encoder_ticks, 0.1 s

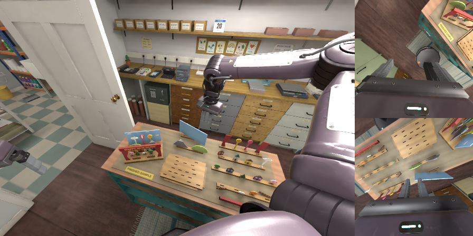R joints 136 48 -144 96 -70 28 -172, 491 -335 348, 0 1 -100, 86 51 0, 20. L joints -15 135 21 113 -70 39 134, 418 343 430, 0 0 -100, -1 -100 0, 110. Torso joints 895. Base. Head -22 42. Camera 122 -19 776, 69 -29 -67, -38 -93 1
3594,2596,408,3142,1252,2361,96,20,1875,3585,2282,3332,1254,2489,3575,110,895,0,0,2048,1795,2527

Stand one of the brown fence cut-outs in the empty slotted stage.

3572,2723,409,3151,1220,2269,120,20,1875,3586,2281,3332,1254,2489,3575,110,895,0,0,2048,1796,2527
